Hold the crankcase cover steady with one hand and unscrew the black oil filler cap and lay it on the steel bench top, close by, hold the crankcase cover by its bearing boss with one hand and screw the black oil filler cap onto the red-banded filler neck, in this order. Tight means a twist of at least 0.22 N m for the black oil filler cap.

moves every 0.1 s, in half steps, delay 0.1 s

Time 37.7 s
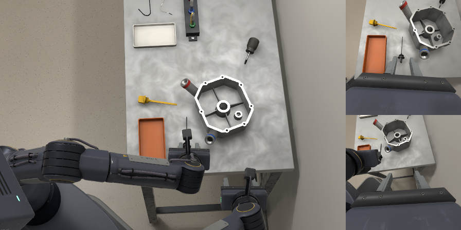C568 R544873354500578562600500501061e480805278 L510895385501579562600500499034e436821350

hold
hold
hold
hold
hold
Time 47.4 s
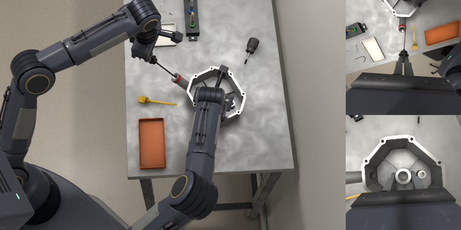C568 R532909429512591541596500472041e512830333 L480869444500600500469500405004e413818406

R509498485 L492510498
R505498489 L497510498
L501504498
L501502498
hold
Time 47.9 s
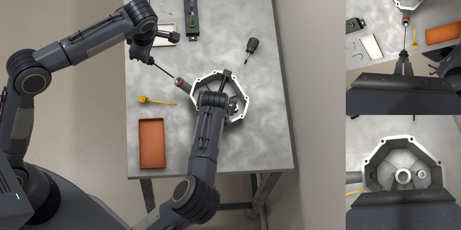C568 R534909427512591541596500472041e513830330 L479871444500600500471500404004e411817406

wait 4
L499498497
hold
hold
L508510495
L518522494
L533538488
L544546485
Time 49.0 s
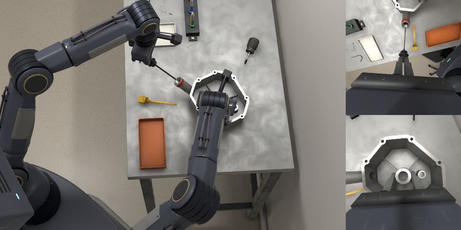C568 R534909427512591541596500472041e513830330 L481873444500600500471500404004e412818406

R501498498 L554554481
L553552483501500498500
L545546483
R499498497 L536538487
L527528491
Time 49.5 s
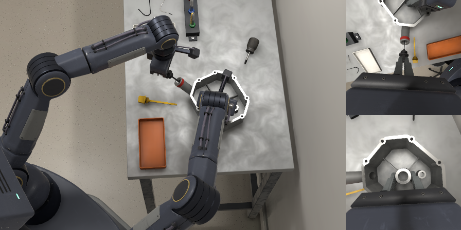C568 R534909427512591540596500472041e513830330 L493886440500600500471500404004e422824407

L518518494
L509510494
L505504496
hold
hold
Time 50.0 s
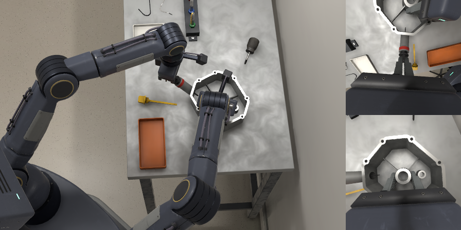C568 R534909426512591541596500471041e513829330 L498891439500600500471500404004e426826407

hold
L498500499500500500531
hold
hold
hold
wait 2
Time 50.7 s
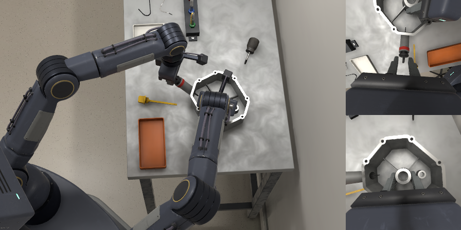C568 R534909426512591541596500471041e513829330 L498891439500600500471500404034e426827407

hold
hold
L498498499499476494500
L498494499492436486500
L498492499488404478500
L498492499481392477500
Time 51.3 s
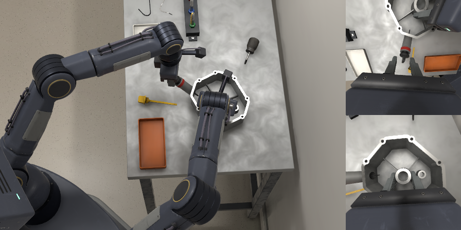C568 R534909426512591540596500471041e513829330 L498890439507600497500497400035e424825407

L498494499475392480500
L497494501469392481500
L498496499466392483500
L498496499461394483500
L500498500457398485500
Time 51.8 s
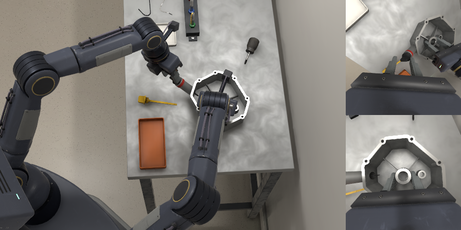C568 R534909426512591540596500471041e513830330 L498889439529595491578470445035e415818406

L500498500450396486500
L499502497446402488500
L499502497442404490500
L501502498437406492500
L504504498433408491500
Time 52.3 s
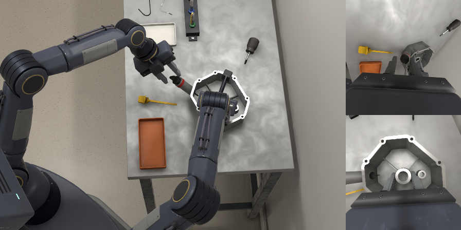C568 R534909426512591540596500471041e513830330 L499890438551585485581459542035e408815405

L504504498431416493500
L505502496430424495500
L502502497444442496500
L501502498466464498500
L498500499485484498500
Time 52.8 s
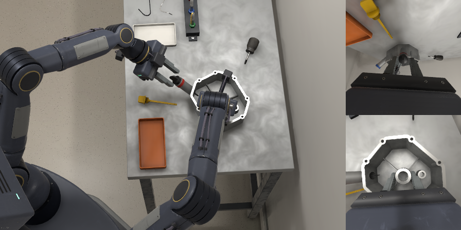C568 R534909426512591540596500471041e513830330 L500891438567571480533497595035e405815406

L499498497496496500500
L498498499
hold
hold
L499498497500500500492
L499498497500500500465
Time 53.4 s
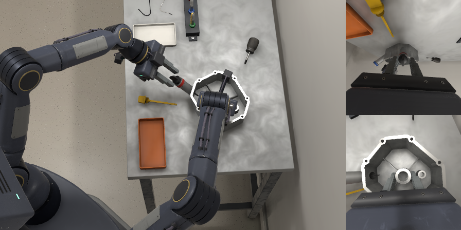C568 R534909426512591540596500471041e513830330 L500891438568571479529500596035e405815406

hold
hold
hold
hold
hold
L498498499506506499500
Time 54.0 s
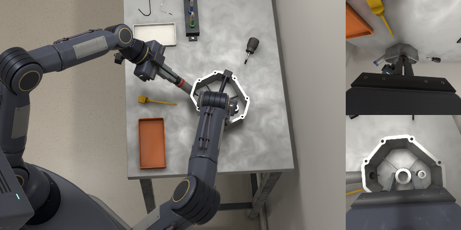C568 R534909426512591540596500471041e513830330 L500891438568571479529500596004e405815406

L498498499531530491500
L499498497558560482500
L499498497572576479500
L499498497575578478500
L499498497575580478500
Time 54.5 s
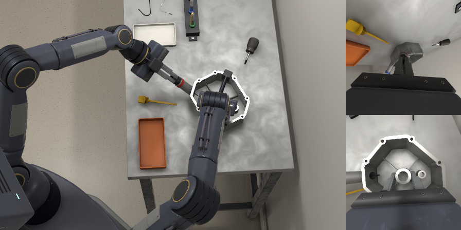C568 R534909426512591540596500472041e513830330 L500891438568571480561460568004e403815408

L499498497575578478500
L499500497575578478500
L498500499575578478500
L498500499575578478500
L498500499575580478500
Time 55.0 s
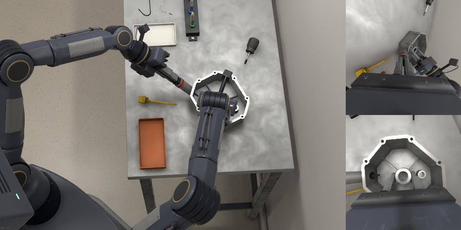C568 R534909426512591540596500472041e513830330 L500891438568571480568429480004e398818413

L498500499575580478500
L498500499575580478500
L498502499575578478500
L498502499575578478500
L498502499575578478500
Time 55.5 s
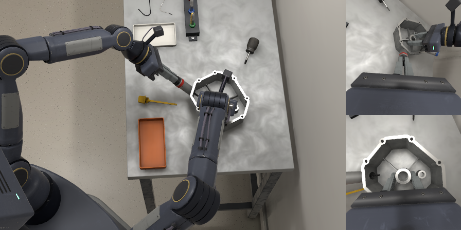C568 R534909426512591540596500472041e513830330 L500891438568570480513461409004e394821419

L498502499575578478500
L497502501575578478500
L497502501575578478500
L497502501576578476500
L498502499577578477500
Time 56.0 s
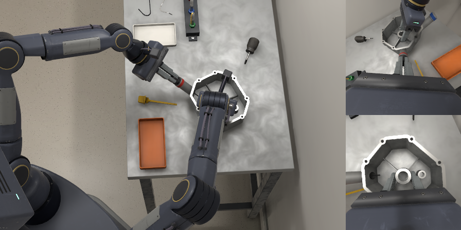C568 R534909426512591540596500471041e513830330 L500891438568571479447527420004e390826424

L500502500576578476500
L499502502575578478500
L499502502577580477500
L500502500576578476500
L500500500576578476500
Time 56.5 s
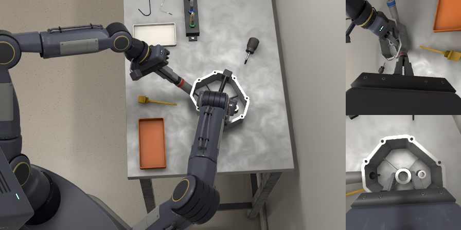C568 R534909426512591540596500471041e513830330 L500891438567571479428569504004e387832430

L500500500570572477529
L500500500547548484500
hold
L501498498504504498500
hold
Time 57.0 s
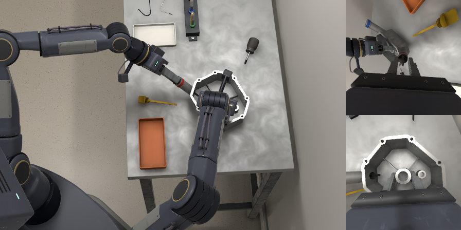C568 R534909426512591540596500471041e513830330 L500892438568571480450564558033e385837434

L499498497
L499498497494494501500
L499498497469468509500
L499498497442438518500
L499498497427422523500
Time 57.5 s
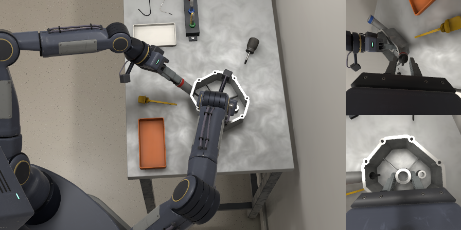C568 R534909426512591540596500471041e513830330 L501891438568570479441569541033e385837434

L499498497423418523500
L498498499422418525500
L498500499424422524500
L499498497424422524500
L498498499423418523500
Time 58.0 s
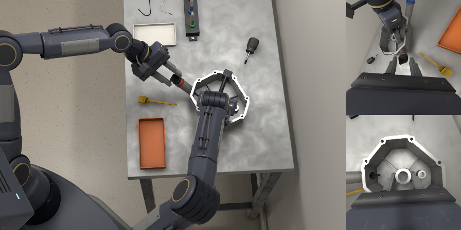C568 R534909426512591540596500471041e513830330 L501892438568571480431551448033e388829428

L498498499423418523500
L498500499424420524500
L499498497424420524500
L499498497422420525500
L498498499422420525500
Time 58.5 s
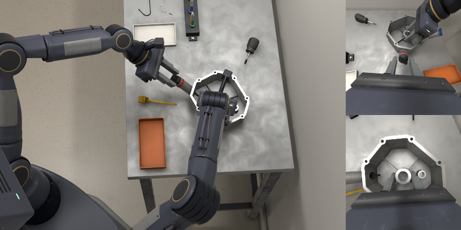C568 R534909426512591540596500471041e513830330 L500891438568571480487485402033e392824422

L498498499424420524500
L499498497425420522500
L499500497423418523500
L498500499423420523500
L498498499423420523500
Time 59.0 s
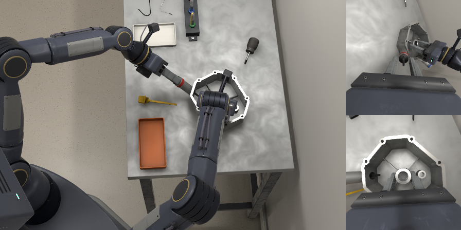C568 R534909426512591540596500471041e513830330 L500892438568571480554433449033e396820416

L498498499424420524500
L498498499423420526500
L499498497423420523500
L500498500425420522500
L498498499423418523500
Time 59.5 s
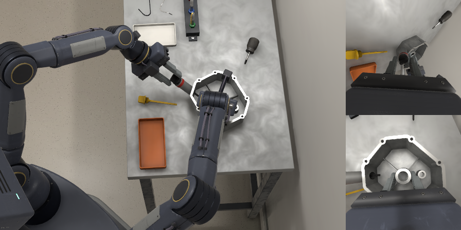C568 R534909426512591540596500471041e513830330 L500891438568570479571444542033e401817411

L499498497422418525500
L499500497424420524500
L501498498423420523500
L498498499423418523500
L498500499422418525500
